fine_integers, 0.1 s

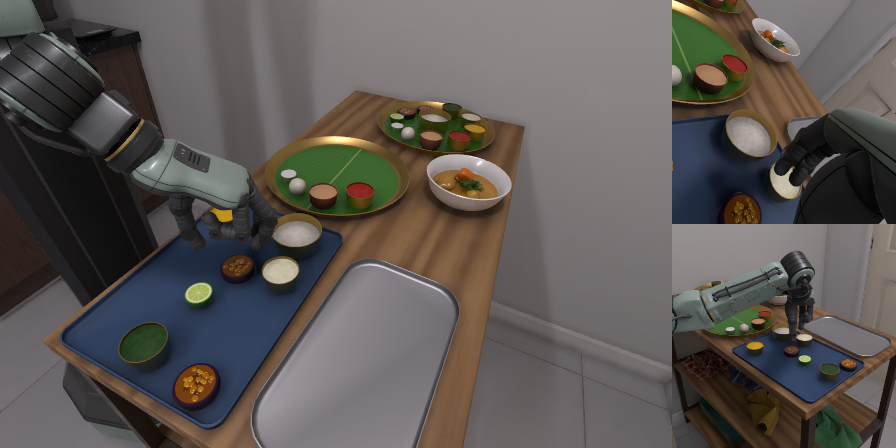R 518 32 95, 1 1 -100, 67 75 1, 63, tips 19 15 149, 31 97 150, 9 97 150, -13 49 79. Base. Camera 874 -172 456, -46 60 -65, 77 63 4
51795,3190,9544,11176,29336,151,6260,1908,1525,14884,3120,9689,15027,861,9699,15001,-1333,4851,7942,0,0,0

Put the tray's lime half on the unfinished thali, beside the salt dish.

51344,-1735,9236,12687,28691,-43,6252,1915,1532,14885,3117,9771,15027,852,9725,14996,-1335,4840,7923,3,0,5
